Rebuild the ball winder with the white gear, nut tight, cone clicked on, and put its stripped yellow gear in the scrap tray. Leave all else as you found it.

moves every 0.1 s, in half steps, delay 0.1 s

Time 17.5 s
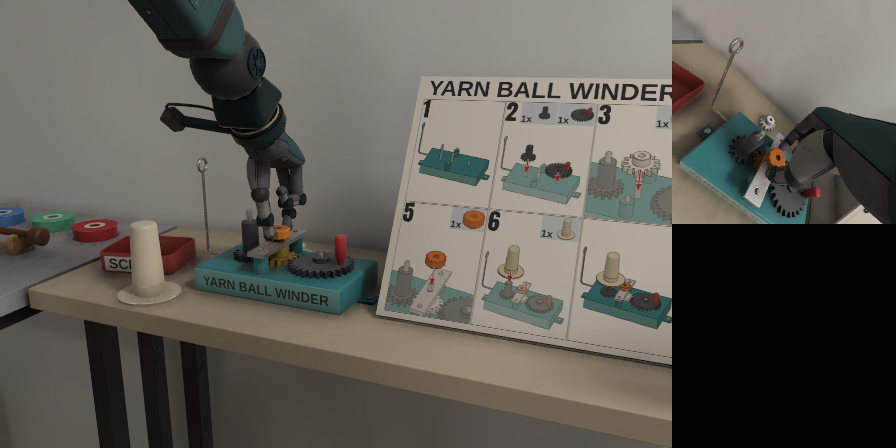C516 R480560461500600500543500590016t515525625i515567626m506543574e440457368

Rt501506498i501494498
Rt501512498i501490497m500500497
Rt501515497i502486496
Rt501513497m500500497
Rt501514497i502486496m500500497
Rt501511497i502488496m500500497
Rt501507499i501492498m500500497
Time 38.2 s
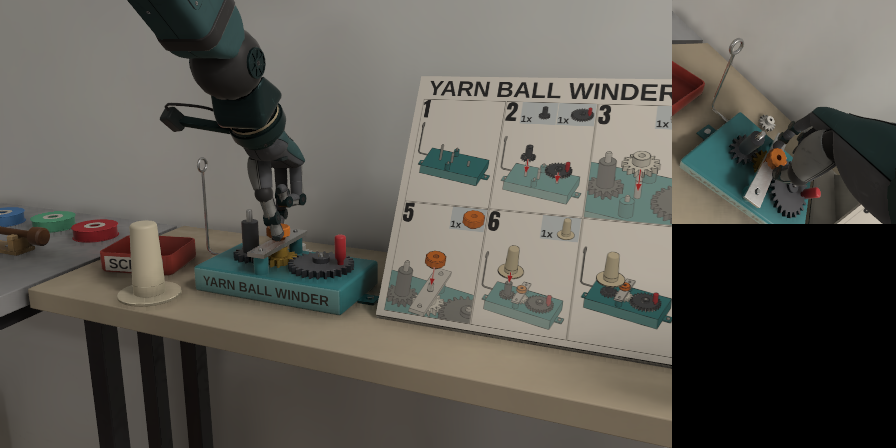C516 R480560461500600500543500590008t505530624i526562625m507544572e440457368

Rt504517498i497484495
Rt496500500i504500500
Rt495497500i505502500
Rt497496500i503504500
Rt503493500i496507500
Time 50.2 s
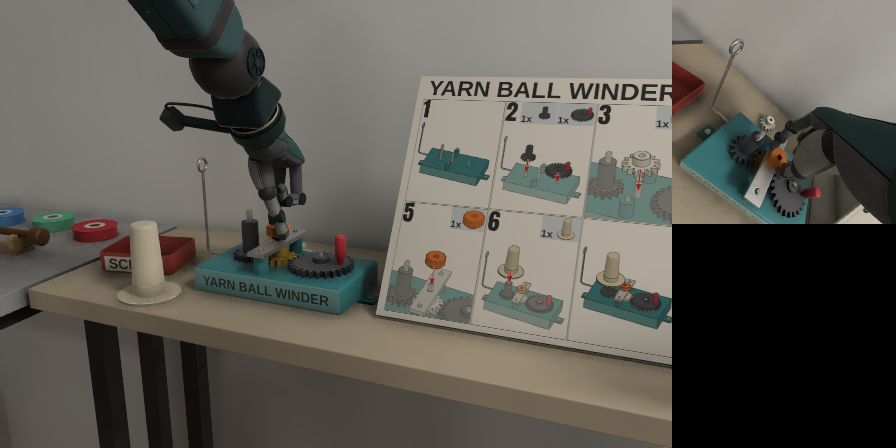C516 R480560461500600500543500590005t498532625i531560625m507544572e440457368

Rt501494500i499505500
Rt509492500i491508500
Rt516491500i485508500
Rt516494500i485505500
Rt510501499i491498499
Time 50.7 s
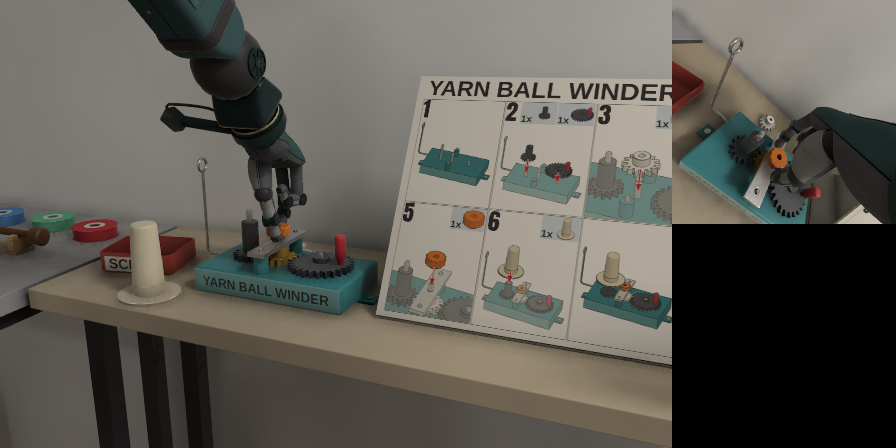C516 R480560461500600500543500590020t512522625i518570626m507544572e440457368

Rt505510498i498490498
Rt502516497i502484497
Rt497515497i502484497
hold
Rt497515497i503485496
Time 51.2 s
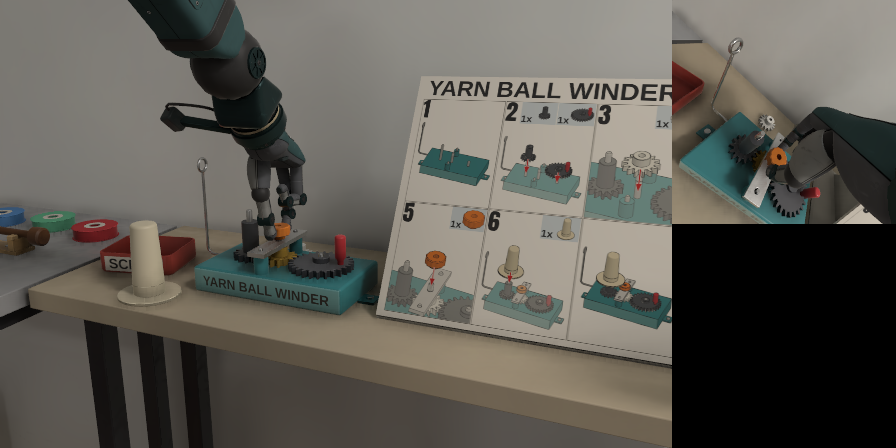C516 R480560461500600500543500590014t515526624i515565626m507544572e440457368

Rt497516496i504485495
Rt497517496i505484495
Rt497518497i504484495
Rt498519497i503483495
Rt500519497i501483495
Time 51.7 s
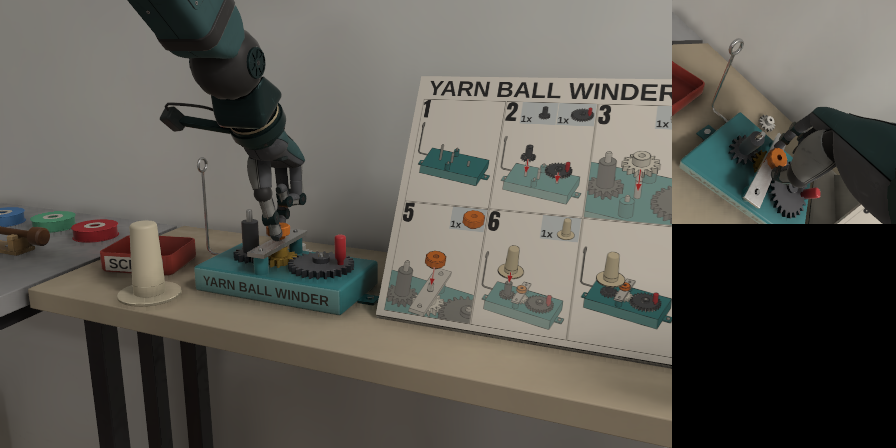C516 R480560461500600500543500590010t506529624i523563626m507544572e440457368

Rt502518497i499483495
Rt496502500i504497500
Rt496499500i505500500
Rt495498500i505502500
Rt498496500i501504500
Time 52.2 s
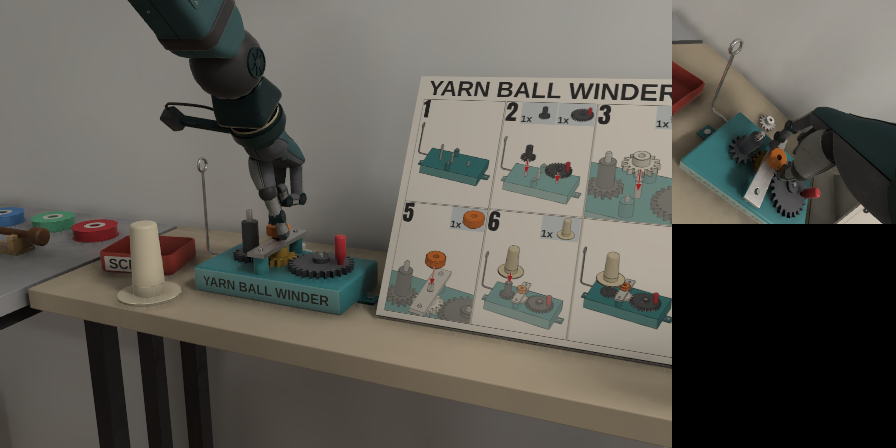C516 R480560461500600500543500590005t498532624i532560626m507544572e440457368

Rt506493500i494507500
Rt514491500i486509500
Rt517492500i483507500
Rt513497500i489501500
Rt507506499i496493499
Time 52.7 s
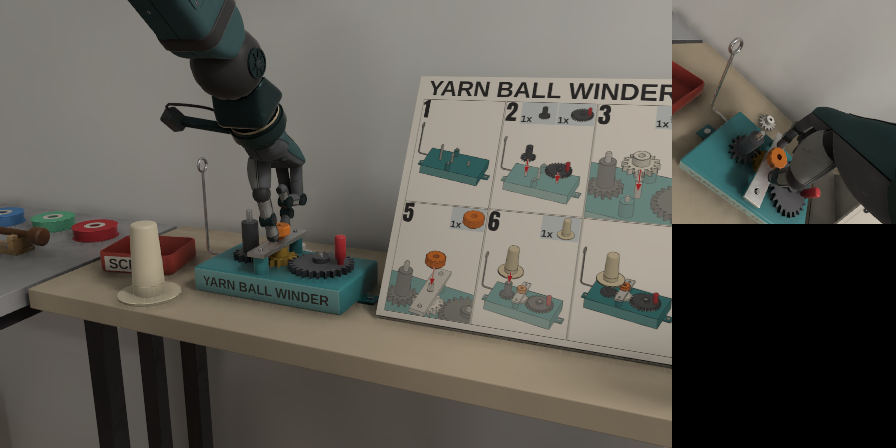C516 R480560461500600500543500590020t512522625i517570626m507544572e440457368

Rt503515497i501485497
Rt501517497i502483496
Rt497515497
Rt496515497
Rt496515496i504485495
Rt496516496i505484495
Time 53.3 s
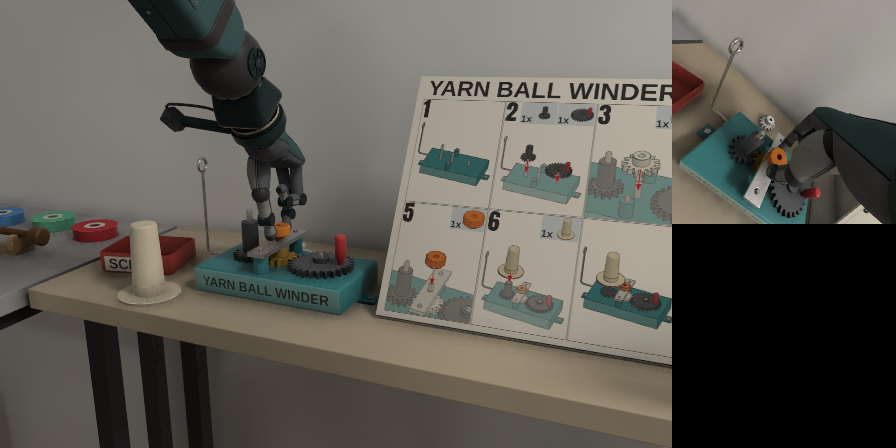C516 R480560461500600500543500590013t513526625i515565626m507544572e440457368

Rt497517497i505484495
Rt498518497i504483495
Rt499519497i502483495
Rt501519497i500483495
Rt503518498i497484495
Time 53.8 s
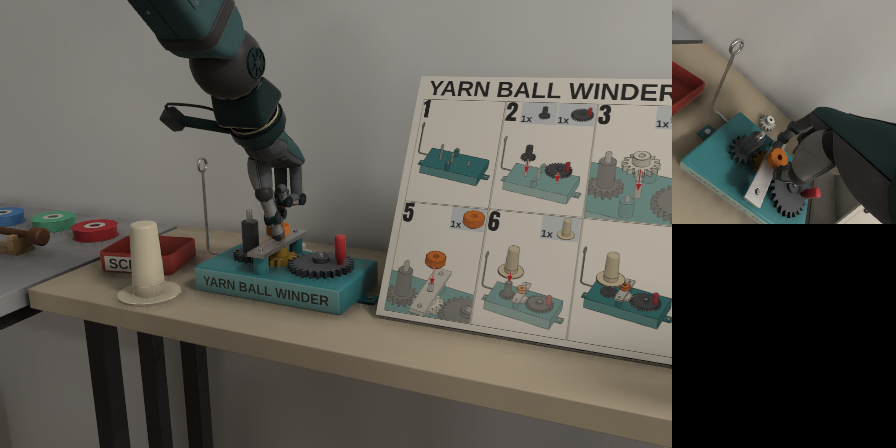C516 R480560461500600500543500590008t504530624i526562625m507544572e440457368

Rt496500500i503499500
Rt495497500i505502500
Rt496496500i503503500
Rt502493500i497506500
Rt511491500i489509500
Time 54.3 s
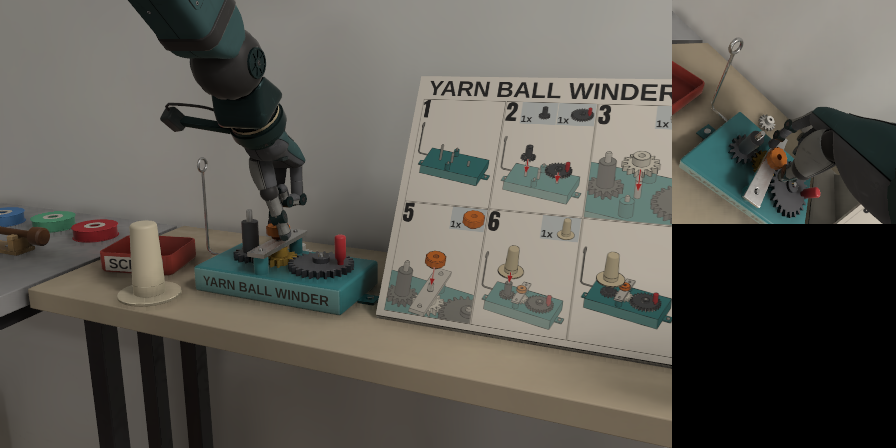C516 R480560461500600500543500590007t497531624i533561625m507544572e440457368

Rt517492500i484508500
Rt516496500i487504500
Rt509503499i493496499
Rt504511498i499488498
Rt501516497i501483497
